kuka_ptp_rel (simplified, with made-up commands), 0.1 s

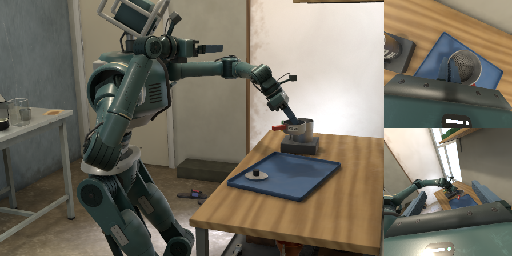R joints 30 65 26 135 -67 59 7, 335 -204 480, 56 82 -7, 82 -57 -4, 110. L joints 87 34 -86 98 -125 77 66, 593 127 177, 59 0 -81, -1 -100 0, 4. Torso joints 386. Base. Camera 643 -1630 626, -23 94 -26, 97 23 -3

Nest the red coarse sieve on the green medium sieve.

L: PTP_REL {A1 -0.07, A2 3.79, A3 0.95, A4 -0.17, A5 3.41, A6 -3.19, A7 -8.10}
L: GRIP(0.0)
